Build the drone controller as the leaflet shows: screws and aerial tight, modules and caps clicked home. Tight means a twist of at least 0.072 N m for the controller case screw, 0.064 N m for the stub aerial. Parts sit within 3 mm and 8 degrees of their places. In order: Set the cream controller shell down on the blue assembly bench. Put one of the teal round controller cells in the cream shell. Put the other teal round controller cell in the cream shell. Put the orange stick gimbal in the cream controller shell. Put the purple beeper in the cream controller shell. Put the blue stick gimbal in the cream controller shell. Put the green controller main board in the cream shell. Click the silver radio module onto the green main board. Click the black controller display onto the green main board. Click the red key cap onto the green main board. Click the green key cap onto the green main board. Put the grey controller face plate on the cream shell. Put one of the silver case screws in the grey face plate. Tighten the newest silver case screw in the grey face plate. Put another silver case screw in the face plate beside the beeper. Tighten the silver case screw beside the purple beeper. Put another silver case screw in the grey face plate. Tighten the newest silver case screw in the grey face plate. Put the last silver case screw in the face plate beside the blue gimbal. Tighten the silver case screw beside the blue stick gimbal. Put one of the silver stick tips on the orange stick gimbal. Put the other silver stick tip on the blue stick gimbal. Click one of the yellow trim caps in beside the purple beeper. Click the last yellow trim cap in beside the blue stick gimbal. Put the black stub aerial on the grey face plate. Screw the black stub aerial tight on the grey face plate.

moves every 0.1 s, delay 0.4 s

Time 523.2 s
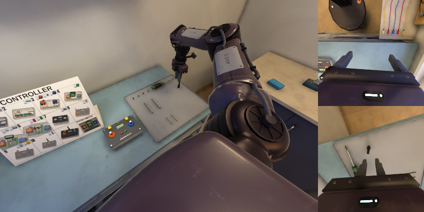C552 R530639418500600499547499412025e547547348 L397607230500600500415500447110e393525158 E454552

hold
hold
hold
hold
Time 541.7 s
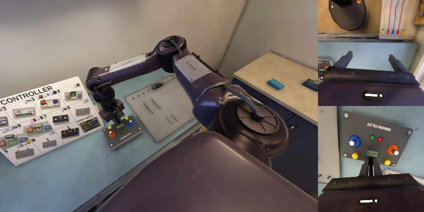C551 R440650341500600500439500421014e509554345 L398607230500600500415500447110e394526158 E454552

R502499500500476500500e495493499
R501499500500454500500
R501499500500445500500
R502499499501444500500e494487498
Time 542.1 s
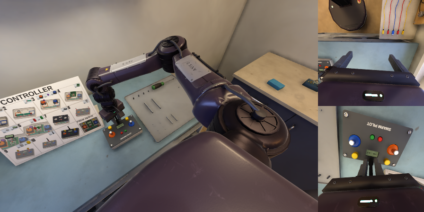C551 R440650340499600500440499420020e510554345 L398607230500600500415500447110e394526158 E454552

R502499500501444500500
R501499500500444500500
R501499499500444500500e493486496
R501498499500444501500
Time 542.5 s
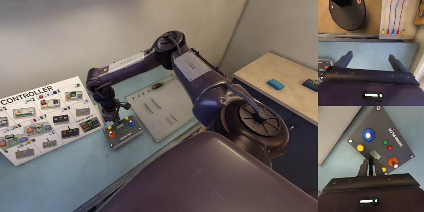C551 R440650341500600500504500400020e508551345 L398608230500600500415500447110e394526158 E454552

R502498500500444500500
R502499500500444500500e494496497
R501500500500444500500e497500499
R502500500500444500500e498499499
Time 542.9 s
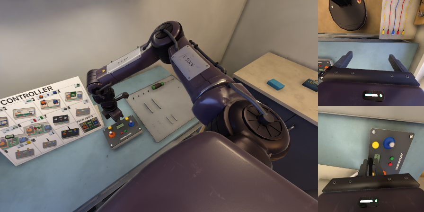C551 R440650340500600500579500438020e506544344 L398607230500600500415500447110e394526158 E454552

R501500500500444501500e500500500
R501499500500444501500e501504501
R502499500501444500500
R502500500501444500500e497501499
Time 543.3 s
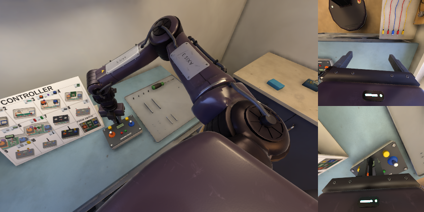C551 R440650341500600500598500520020e504541343 L398608230500600500415500447110e394526158 E454552

R501499499500444500500e499503500
R501500500500444500500e497503499
R501500500500444500500e497502499
R501500500500443500500e499502500
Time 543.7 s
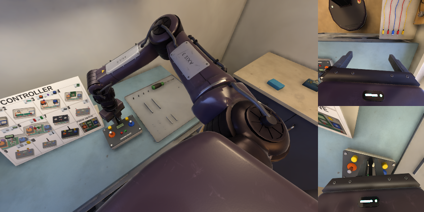C551 R441650341500600500549500587020e504540343 L398607230500600500415500447110e394526158 E454552

R502500500500443500500e499502500
R502499500500448500481
R501499499500468500500e498499499
R501499499500489500500
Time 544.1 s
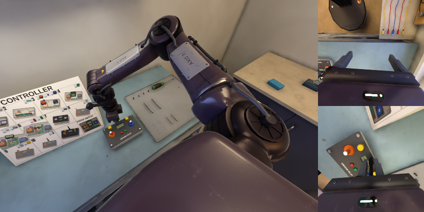C551 R440650341500600500465500594020e504541343 L398607230500600500415500447110e394526158 E454552

R501500500
hold
hold
R501500500500504501500
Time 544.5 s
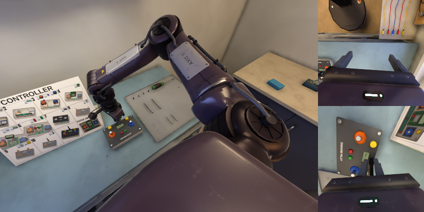C551 R440650340500600500418500557020e504540343 L398608230500600500415500447110e394526158 E454552

R501500500500524500500
R501500500500545500500
R501500500500555501500
R501500500500556500500
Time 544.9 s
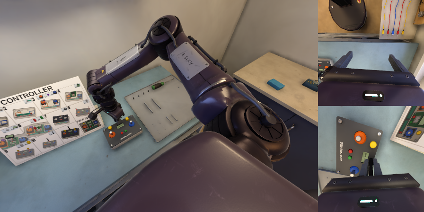C551 R440650341500600500418500557014e504541343 L398607230500600500415500447110e394526158 E454552

R501500500500556500500
R502500500500556501500
R502500500500556500500e502512501
R501500500500556500500
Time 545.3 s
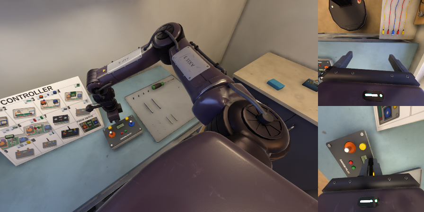C551 R440650341500600500472500596014e506545344 L398607230500600500415500447110e394526158 E454552

R501500499500556500500
R501500499500556500500e500504499
R501500499500556500500e499501499
R501500499500556500500e498501499
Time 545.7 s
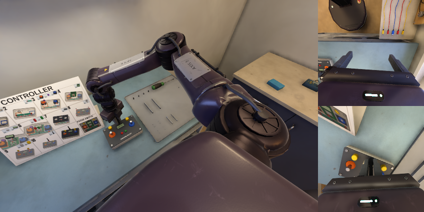C551 R440650341500600500555500584014e508552345 L398608230500600500415500447110e394526158 E454552

R501500499500556500500e499502499
R501500499500556500500e497501499
R501500499500556500500e497501499
R501500499500556500500e497500499
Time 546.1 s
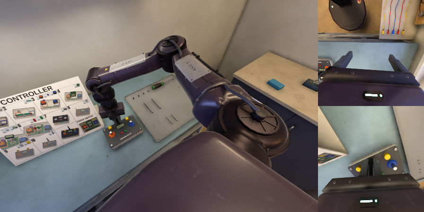C551 R440650341500600500599500513014e509554345 L398607230500600500415500447110e394526158 E454552

R501500499500557501500e498500500
R501500500500556501500e498500500
R501500500500556500500e497502499
R501500500500556500500e497502499
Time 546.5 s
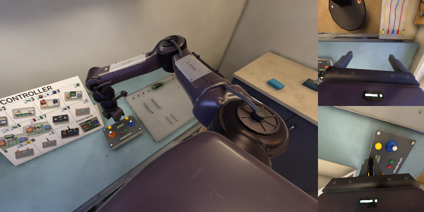C551 R440650341500600500574500433014e509554345 L398607230500600500415500447110e394526158 E454552

R501500500500556501500e498502500
R501500500500552500500
R501500500500532500500
R501500500500511501500
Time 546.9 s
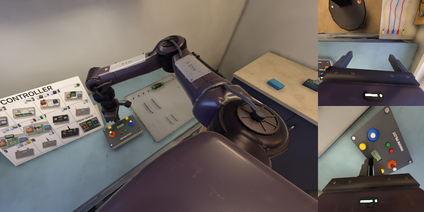C551 R440650341500600500508500400014e509554345 L398607230500600500415500447110e394526158 E454552

hold
hold
R501500500500500500510
R501500500500500500506
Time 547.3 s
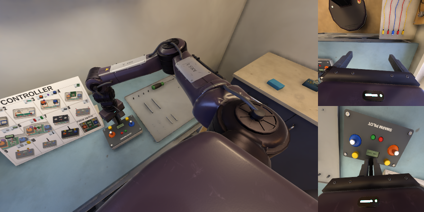C551 R440650341500600500440500420014e510556345 L398608230500600500415500447110e394526158 E454552

hold
hold
hold
hold
R501499499500496501500
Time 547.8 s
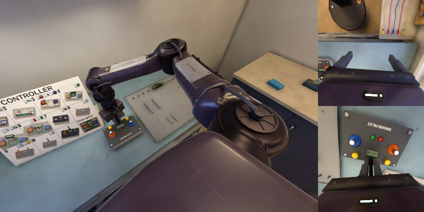C551 R440650341500600500440500420014e510556346 L398607230500600500415500447110e394526158 E454552

R501499499500476501500e496493500
R502499500500455500500
R501498500500446500500
R501498499500445500500
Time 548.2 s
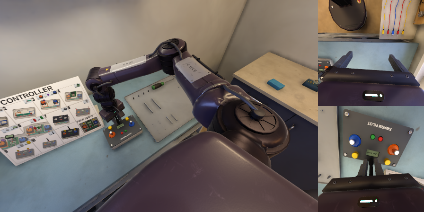C551 R440650341500600500440500420020e510556345 L398607230500600500415500447110e394526158 E454552

R501499499501444500500e493485498
R501499500501444500500
R501499500500444500500
R502500499500444500500
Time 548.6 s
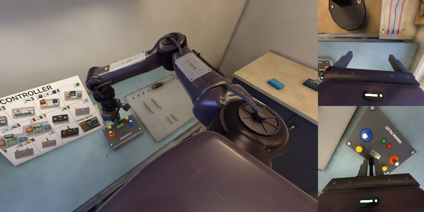C551 R440649341500600500493500400020e509551345 L398606230500600500415500447110e394526158 E454552

R501499500500444500500e493486496
R502499500500444500500
R502499500500444500500e495492497
R502499500500444500500
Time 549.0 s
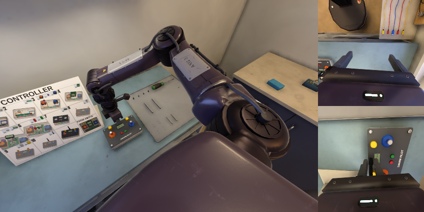C551 R440650341500600500571500430020e507547344 L398608230500600500415500447110e394526158 E454552

R501499500500444501500e498500499
R501500499500444501500e501504501
R501500500500444500500e499503500
R501499500500444500500e499502500
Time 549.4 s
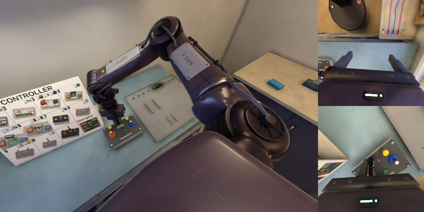C551 R441650340500600500600500498020e505541343 L398607230500600500415500447110e394526158 E454552

R501500500500445500500e499502500
R502500500500445500500e498499499
R502500500500444500500e499503500
R501499499500444501500
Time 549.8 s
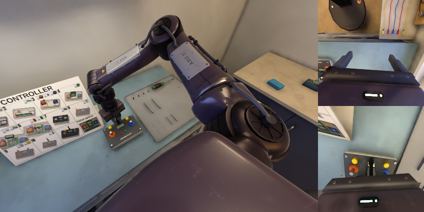C551 R440650341500600500558500581020e505541343 L398607230500600500415500447110e394526158 E454552

R501500500500444501500e498498499
R501499500501448500495e498506500
R501500500501468500500
R502500500500489500500
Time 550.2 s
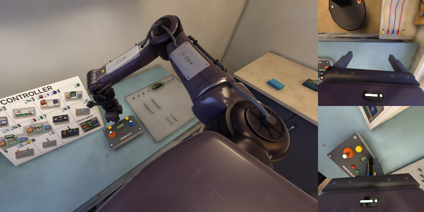C551 R441650341500600500477500597020e505541343 L398607230500600500415500447110e394526158 E454552

hold
R501499499500500500495
hold
R501499499500504500500
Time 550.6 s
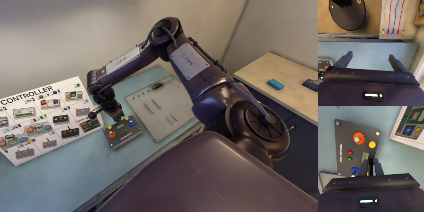C551 R441650341500600500419500559020e505542343 L398608230500600500415500447110e394526158 E454552

R501499499500524500500
R501499499500546500500
R502499499500555500500
R502499500500556500500
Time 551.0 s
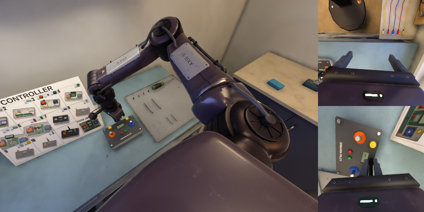C551 R440650341500600500419500558014e505542343 L398608230500600500415500447110e394526158 E454552

R501499500499556500500
R501499500500556500500
R501500499500556500500
R501500500500556501500
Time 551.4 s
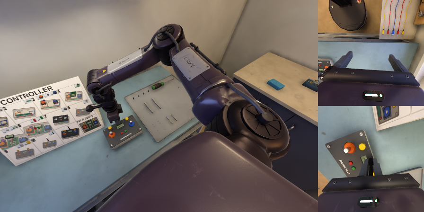C552 R441650340500600500474500597014e507546344 L398608230500600500415500447110e394526158 E454552

R501500500500556500500e500511500
R501500500500556500500
R501500500500556500500e500509499
R501500500500556500500e500503499
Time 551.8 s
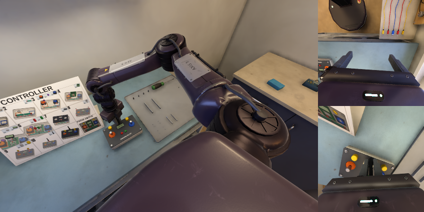C551 R440650340500600500556500583014e509553345 L398608230500600500415500447110e394526158 E454552

R501500500500556500500e498502499
R502500500500556500500e497501499
R502501500500556500500e498500499
R502501500500556500500e497499499
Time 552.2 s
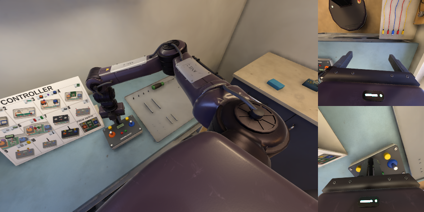C551 R440650341500600500598500521014e510557346 L398607231500600500415500447110e394526158 E454552

R502501500500556500500
R502501500500557500500e498501500
R502501499500557500500e497498500
R502501499500556500500e497501499
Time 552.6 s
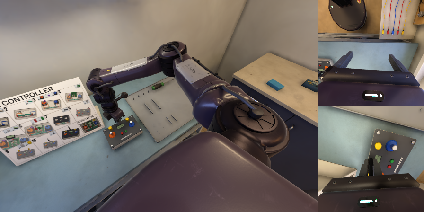C551 R440652341500600500573500432014e510558345 L398609230500600500415500447110e394526158 E454552

R501501499499556500500e498502499
R501501499499553500500
R502501499500533500500
hold
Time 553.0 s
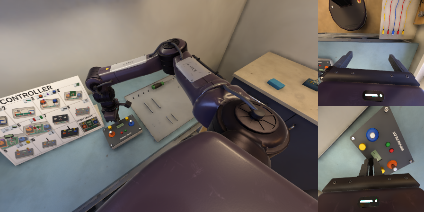C551 R440650341500600500495500400015e510556346 L398607231500600500415500447110e394526158 E454552

R502501500500502500500
hold
R501501500500500500510
R501501500500500500506
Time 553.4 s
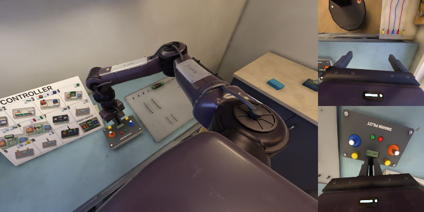C551 R440650341500600500439500421014e510558345 L398607230500600500415500447110e394526158 E454552

hold
hold
hold
R501499500
hold
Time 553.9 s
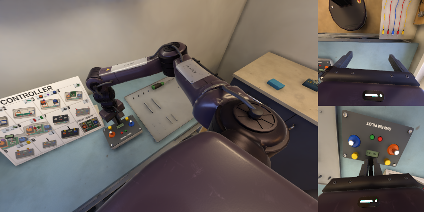C551 R440650341500600500438500422014e510559346 L398607231500600500415500447110e394526158 E454552

hold
hold
hold
hold
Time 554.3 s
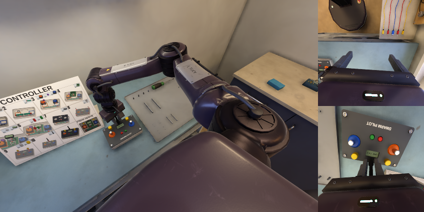C551 R441651341500600500438500421020e510559345 L398607230500600500415500447110e394526158 E454552

R501499499500496500500
R501499499500475500500
R502498499500453500500e495489499
R502498499500444500500
R501498499500443501500
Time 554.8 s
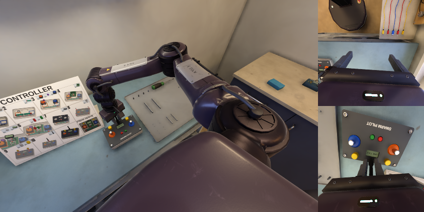C551 R440651341500600500439500421020e510559345 L398607230500600500415500447110e394526158 E454552

R502499499500442500500e494487499
R501498500500442500500
R501498500500442500500
R501498499500443501500
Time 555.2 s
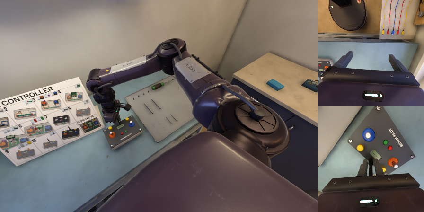C551 R441652340500600500504500400020e509556345 L398609230500600500415500447110e394526158 E454552

R502499499500443501500e494486497
R502500500500442500500
R501499500501442500500
R501500500501443501500
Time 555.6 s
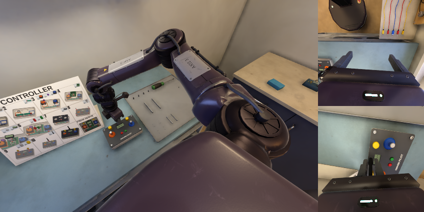C551 R441650340500600500580500440020e508549345 L398607230500600500415500447110e394526158 E454552

R501500500500443500500
R501499500500446500495e493493496
R501499500500467500500
R501500499500489500500
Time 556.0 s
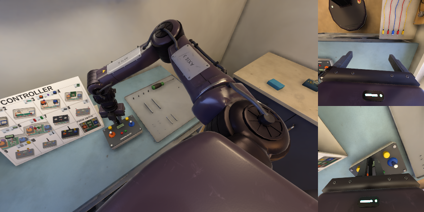C551 R441650340500600500597500525020e506543344 L398608230500600500415500447110e394526158 E454552

hold
hold
R501499500500500501495
hold
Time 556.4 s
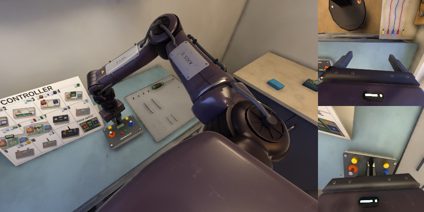C551 R441650340500600500564500577020e504540342 L398607230500600500415500447110e394526158 E454552

hold
R501499500500504500500
R501499500500521500496
R501500500500539500500
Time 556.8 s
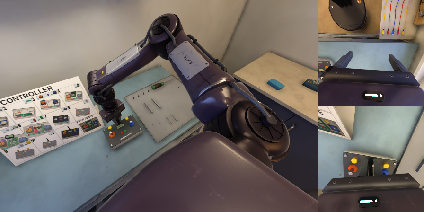C551 R441650340500600500564500577014e504540342 L398607230500600500415500447110e394526158 E454552

R502500499500548500500
R502501499500549500500
R502501500499549500500
R502501500499549500500e503513502
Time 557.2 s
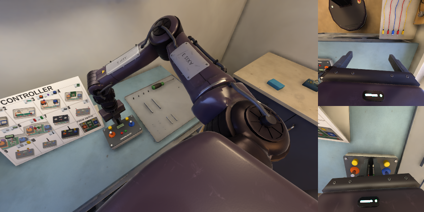C551 R441650340500600500579500561015e505541343 L398607230500600500415500447110e394526158 E454552

R502502500500549500500
R502502500500546500500
R503502500500529500500
hold
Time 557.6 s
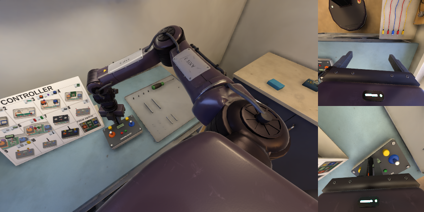C551 R440650340500600499600500491015e507547345 L398608230500600500415500447110e394526158 E454552

hold
R503502500500500500505
R503502500500500500510
R503502500500500499506
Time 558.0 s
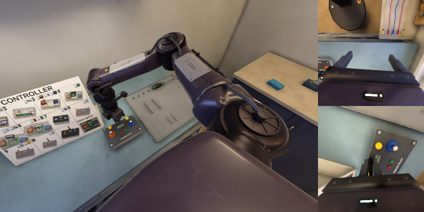C551 R440651340499600500581501442014e509552345 L398608230500600500415500447110e394526158 E454552

hold
hold
hold
hold
hold
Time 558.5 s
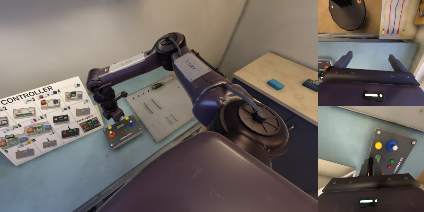C551 R440651340500600500581500441020e509552345 L398608230500600500415500447110e394526158 E454552

hold
hold
R501488500
R503477500e503486501
R515473499
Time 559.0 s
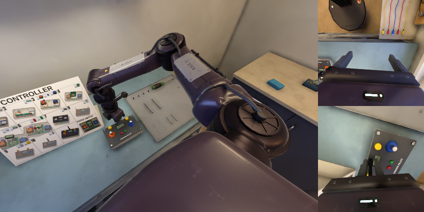C551 R441651340500600500581500441020e508552345 L398608230500600500415500447110e394526158 E454552

R531475498500500500540e528484507
R549485499e545486509
R561495499
R567500499
